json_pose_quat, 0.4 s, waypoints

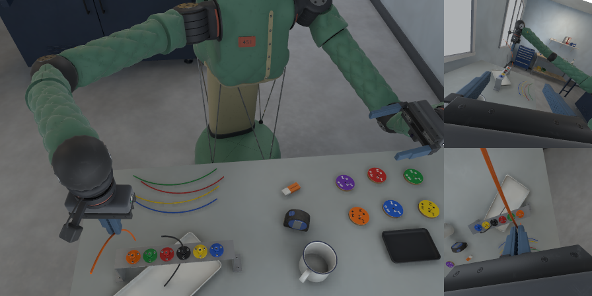R 858 -567 301, 6 -1 -100, -28 -96 0, 3. L 821 65 355, -3 -100 -7, -100 3 8, 110. Camera 1207 -436 942, -60 17 -78, 27 96 0
{"right": {"position": [0.858, -0.567, 0.301], "rotation": [0.003, 0.989, -0.142, 0.029], "gripper": 0.003}, "left": {"position": [0.821, 0.065, 0.355], "rotation": [0.507, 0.529, -0.506, 0.455], "gripper": 0.110}}

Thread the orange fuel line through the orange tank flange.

{"right": {"position": [0.878, -0.574, 0.295], "rotation": [0.002, 0.990, -0.142, 0.024], "gripper": 0.006}}
